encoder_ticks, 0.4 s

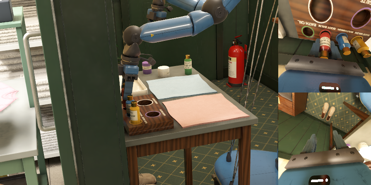R joints 32 11 102 6 -102 -74, 474 -435 141, 21 0 -98, -67 72 -14, 56. L joints 8 39 48 0 -75 -1, 690 303 86, 21 3 -98, -12 99 0, 33. Torso joints 756. Base. Camera 764 1792 649, -8 -93 -35, -99 11 -7
2414,2170,3209,2121,882,1208,56,2140,2487,2595,2048,1198,2038,33,756,0,0,2048

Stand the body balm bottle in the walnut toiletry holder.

2415,2170,3209,2121,882,1208,56,2141,2503,2518,2048,1261,2037,0,756,0,0,2048
